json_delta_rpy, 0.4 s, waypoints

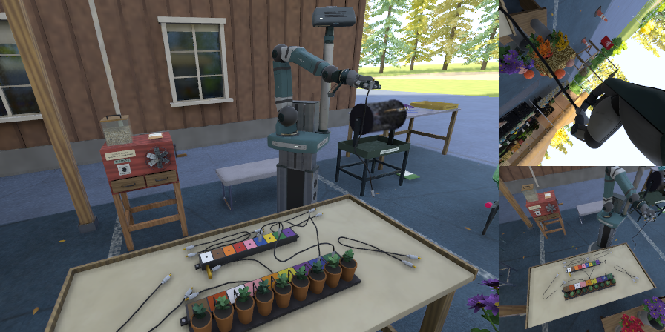R 279 459 635, 85 52 -6, -52 84 -16, 2, tips 18 34 106, 18 56 109, 7 46 62. Base. Camera 1363 613 712, -76 -53 -37, -55 83 -5

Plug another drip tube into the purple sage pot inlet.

{"arm": {"position": {"x": -0.2, "y": -0.1, "z": 4.0}, "rotation": {"roll": 0.1, "pitch": -0.1, "yaw": -0.1}, "grip": 0.00, "thumb": {"thumb_x": 0.6, "thumb_y": 7.4, "thumb_z": -4.2}, "index": {"index_x": 3.2, "index_y": -13.6, "index_z": -9.5}, "middle": {"middle_x": 0.0, "middle_y": -0.1, "middle_z": 1.1}}, "base": {"forward": -0.1, "left": 0.0, "turn_left": 0.0}}
